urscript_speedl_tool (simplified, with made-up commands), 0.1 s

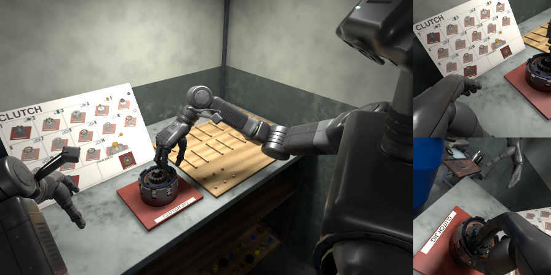R -97 488 631, -6 100 -6, -75 -8 -66, 26, tips 15 26 124, 23 67 126, 6 68 125, -10 40 66, -22 39 60. L -289 448 422, 29 94 17, 52 0 -86, 96, tips 15 12 123, 21 -106 124, 4 -106 125, -13 -107 122, -28 -104 102. Base. Camera 1349, 1 52 85, 100 -2 0

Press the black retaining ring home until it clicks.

right: speedl(in_tool([0.037, 0.012, 0.005, -0.47, -0.03, -0.01]), a=5)
right: rq_move(186)
right: set_thumb([0.000, 0.000, 0.000])
right: set_index([0.000, 0.000, 0.000])
right: set_middle([0.000, 0.000, 0.000])
right: set_ring([0.000, 0.000, 0.000])
right: set_little([0.000, 0.000, 0.000])
left: speedl(in_tool([0.000, 0.000, 0.000, 0.00, 0.00, 0.00]), a=5)
left: rq_move(0)
left: set_thumb([0.000, 0.000, 0.000])
left: set_index([0.000, 0.000, 0.000])
left: set_middle([0.000, 0.000, 0.000])
left: set_ring([0.000, 0.000, 0.000])
left: set_little([0.000, 0.000, 0.000])
set_base([0.000, 0.000, 0.00])
